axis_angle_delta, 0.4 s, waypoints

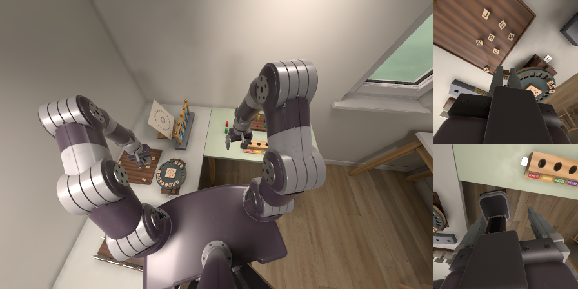R 358 -208 1008, 0 0 -100, 0 -100 0, 94. L 418 279 926, 0 0 -100, 7 -100 0, 16. Base. Camera 8 -15 1647, 50 -12 -86, -23 -97 0

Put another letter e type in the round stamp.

right position: 0.0 0.0 0.0; rotation: 0.43 -0.91 0.02 0.1
left position: -2.9 -4.8 -1.3; rotation: -0.01 0.00 -1.00 32.3; gripper: 0.0
base: 0.0 0.0 0.0
